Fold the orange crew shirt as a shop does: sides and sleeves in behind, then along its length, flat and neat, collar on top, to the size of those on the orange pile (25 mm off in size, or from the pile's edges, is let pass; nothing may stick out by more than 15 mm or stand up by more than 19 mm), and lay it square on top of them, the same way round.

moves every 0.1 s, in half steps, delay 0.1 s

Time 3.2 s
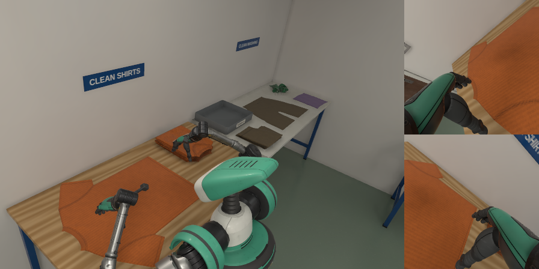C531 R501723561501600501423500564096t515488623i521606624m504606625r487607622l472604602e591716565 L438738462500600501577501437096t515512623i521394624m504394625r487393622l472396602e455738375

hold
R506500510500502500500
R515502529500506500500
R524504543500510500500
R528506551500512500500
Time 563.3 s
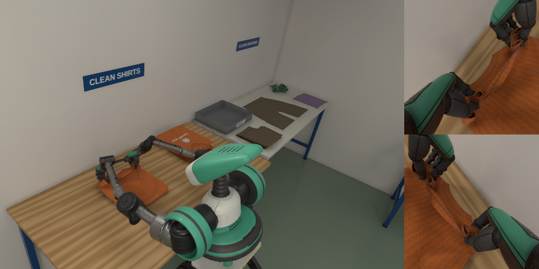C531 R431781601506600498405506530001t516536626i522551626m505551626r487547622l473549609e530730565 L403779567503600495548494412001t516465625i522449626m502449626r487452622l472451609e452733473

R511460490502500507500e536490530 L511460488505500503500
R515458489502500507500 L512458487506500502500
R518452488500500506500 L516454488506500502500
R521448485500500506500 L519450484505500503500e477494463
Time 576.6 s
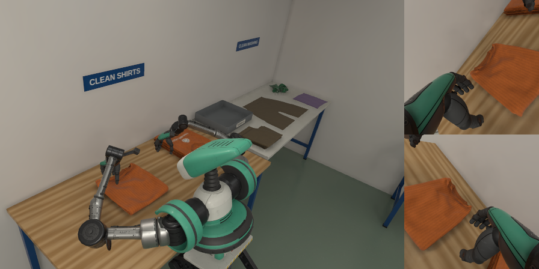C531 R475738587509600497406509532063t515508624i521586626m504586625r488586622l473588609e573717594 L423736524505600492550491414062t515492624i521414626m504415625r487414622l473412609e428728430

R436516514 L473516557502502501500
R431522517 L469520562
R425526518499498502500 L464524565
R422528521 L462530569501502502500
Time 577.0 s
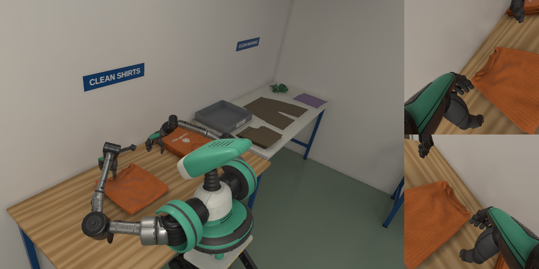C531 R461742590509600497406509532063t515508624i521586626m504586625r488586622l473588609e562718594 L417740536505600492549491413062t515492624i521414626m504415625r487414622l473412609e428729441

R422532523e436502485 L459532570
R421536525502498501500e435502481 L457536571501504502500
R421540527e432504476 L455538569
R421546527499496502500 L453546568500504500500
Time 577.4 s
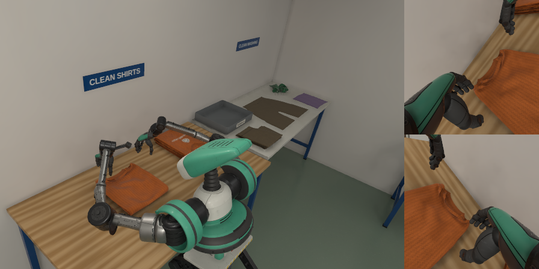C531 R445749595509600497405510530063t515508624i521586626m504586625r488586622l473588609e548719590 L409746550504600492547491412062t515492624i521414626m504415625r487414622l473412609e429729453

R422550529499496502500 L454550567
R429556527 L457556561500502500500
R436556525502498501500 L461556554501502502500
R449554520 L466554543501502502500
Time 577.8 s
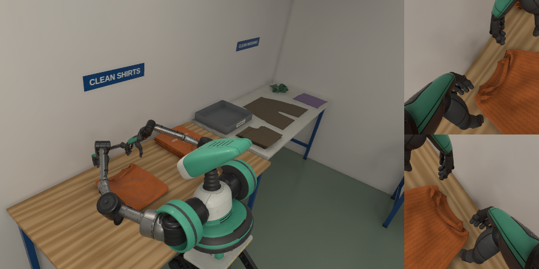C531 R430759600510599496404510527063t515508624i521586626m504586625r488586622l473588609e533722583 L400757563505599490545489412062t515492624i521414626m504415625r487414622l473412609e434728466

R461552517502498501500 L475552533
R472552513 L482550522
R479550509 L487550517
R486548507 L491550512
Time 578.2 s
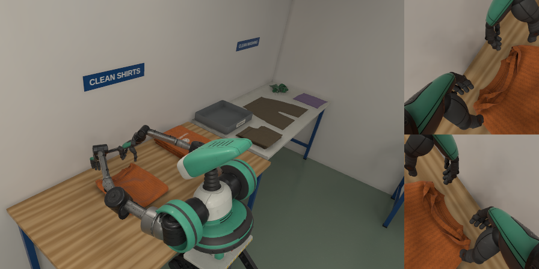C531 R423770603510599497404511526063t515508624i521586626m504586625r488586622l473588609e522724575 L395768569505599490545489411062t515492624i521414626m504415625r487414622l473412609e439729476

R491546504 L494546509
R495530503 L495528503
R499510502 L499510502
hold
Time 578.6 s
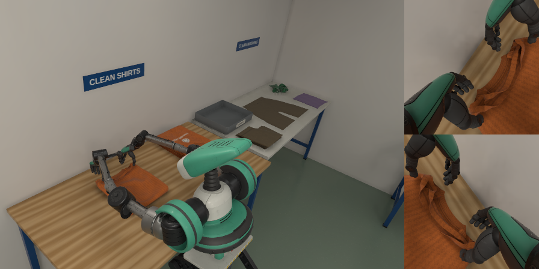C531 R421778604510599497404510526063t515508624i521586626m504586625r488586622l473588609e519727571 L394776571505599491545490411062t515492624i521414626m504415625r487414622l473412609e442731479

hold
hold
R500506500 L501506498
R502514501 L501514498
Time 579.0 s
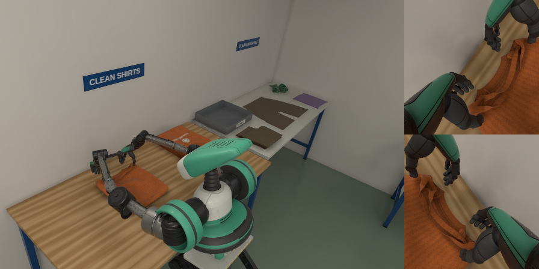C531 R421778604510599497404510526063t515508624i521586626m504586625r488586622l473588609e519727571 L394776571504599491545490411062t515492624i521414626m504415625r487414622l473412609e442731479

R502522499 L501522498
R502524501 L501524498
R502522501 L501522496
R502518501 L499518496
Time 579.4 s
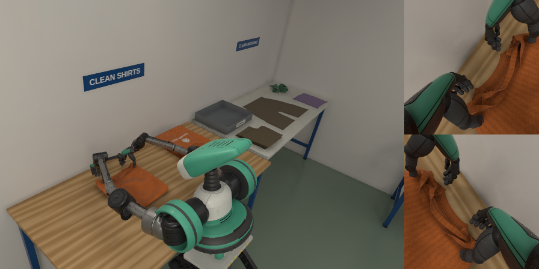C531 R422782604510599497404510526063t515508624i521586626m504586625r488586622l473588609e519729571 L394780571505599491545490411062t515492624i521414626m504415625r487414622l473412609e442733479

R502512499 L499512498
R502508501 L501508498
hold
hold
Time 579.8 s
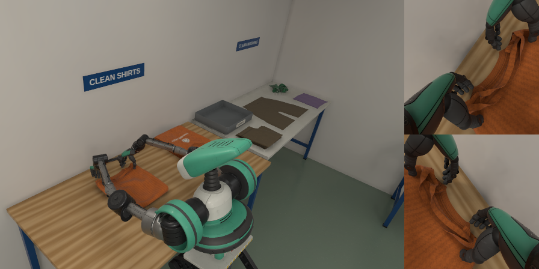C531 R422785604510599497404510526063t515508624i521586626m504586625r488586622l473588609e520731571 L394783570505599491545490411062t515492624i521414626m504415625r487414622l473412609e442735478

R501498498
hold
hold
R502500499t500506500i500496500m500495500r500495500l500496500 Lt500494500i500505500m500505500r500505500l500504500
R504500499 L503500497
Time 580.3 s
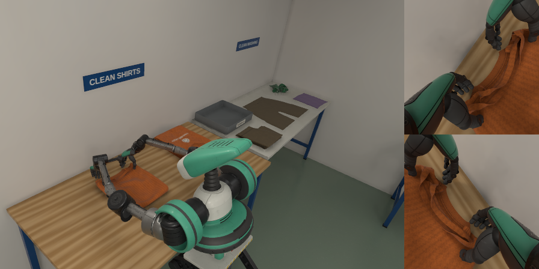C531 R422785604510599497404510526062t515508624i521585626m504585625r488586622l473587609e520731571 L394783570505599491545490411062t515492624i521415626m504415625r487414622l473413609e442735478

R504498499i500496500m500495500r500495500l500497500 Lt500494500i500505500m500505500l500504500
R504498499t500504500i500496500m500495500r500495500l500497500 L503500495t500496500i500505500m500505500r500505500l500504500
R505498497t500504500i500495500m500495500r500495500l500497500 Lt500496500i500505500m500505500r500505500l500504500
Rt500504500i500495500m500495500r500495500l500497500 L502498494t500496500i500505500m500505500r500505499l500504500e492496492
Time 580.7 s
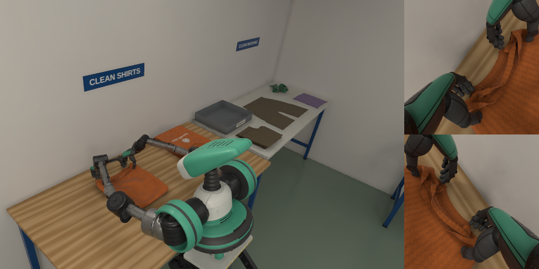C531 R423785604510599497404510526049t515515624i521580626m504578626r488579622l473582610e521731573 L395783569504600491545490411048t515485624i521422626m504422625r487421622l473419609e441735477

R504498499t500504500i500494500m500495500r500495500l500497500 L503498497t500496500i500505500m500505500r500506499l500504500e494496492
R504498499t500504500i500494500m500495500r500495500l500497500 L503498497t500496500i500506500m500505500r500505500l500504500e494498492
R504498499t500504500i500494500m500495500r500495500l500497500 L503500497t500496500i500506500m500505500r500505500l500504500e495502495
Rt500504500i500494500m500495500r500495500l500497500 L501496496t500496500i500506500m500505500r500505500l500504500e497502495
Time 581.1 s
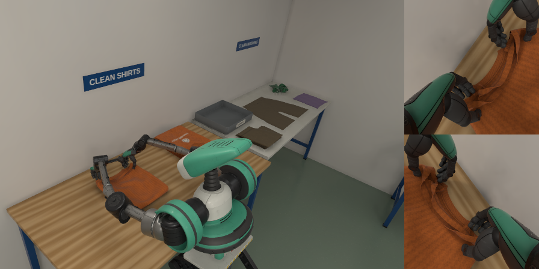C531 R423784603510599497404510526038t515519624i521572626m504572626r488572622l473578610e522732574 L395783569504599491545490411037t515480624i521428626m504428625r487427622l473424609e440735475

R502498499t500504500i500493500m500495500r500495500l500497500 Lt500496500i500506500m500505500r500505500l500504500e499502498
R503496497t500504500i500493500m500495500r500495500l500497500 L503496497t500496500i500506500m500505500r500505500l500504500
Rt500504500i500493500m500495500r500495500l500497500 L503498497t500496500i500506500m500505500r500505500l500504500
R504496501t500504500i500493500m500494500r500495500l500496500 L503496497t499496500i500506500m500506500r500505500l500505500
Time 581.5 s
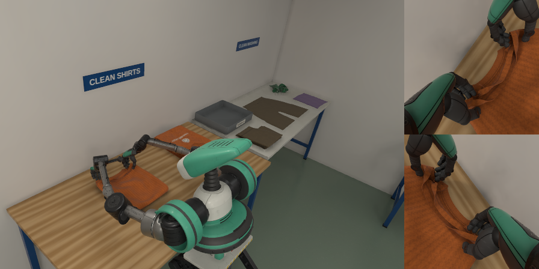C531 R424784603510599497404510526026t515524624i521564626m504566626r488566622l473574610e523732575 L395782568504600491545490411025t516476624i521436626m504435626r487434621l472429609e440736474

R504496501t500505500i500493500m500494500r500495500 Lt499496500i500506500m500506500r500505500l500505500
R504494499t500505500i500493500m500494500r500495500l500496500e506492508 L501496496t500496500i500506500m500506500r500505500l500506500
R505494497t500505500i500493500m500494500r500495500l500495500 L501494496t500495500i500506500m500506500r500505500l500506500
R504494499t499505500i500493499m500494500r500495500l500495500 L501494496t500495500i500507500m500506500r500505500l500506500
